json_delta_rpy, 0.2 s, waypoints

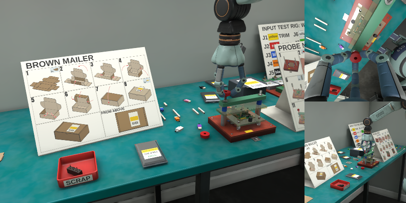R 379 75 147, 0 0 -100, -100 1 0, 23, tips 0 -19 146, 18 10 146, -16 9 146. Base. Camera -232 486 424, 89 -24 -39, -28 -96 -5

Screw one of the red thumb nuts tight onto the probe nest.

{"arm": {"position": {"x": 0.1, "y": -0.1, "z": -5.0}, "rotation": {"roll": 0.0, "pitch": -0.1, "yaw": 0.0}, "grip": 0.06, "thumb": {"thumb_x": 0.0, "thumb_y": 7.6, "thumb_z": -3.2}, "index": {"index_x": -12.1, "index_y": -6.8, "index_z": -6.0}, "middle": {"middle_x": 10.4, "middle_y": -5.1, "middle_z": -5.2}}}
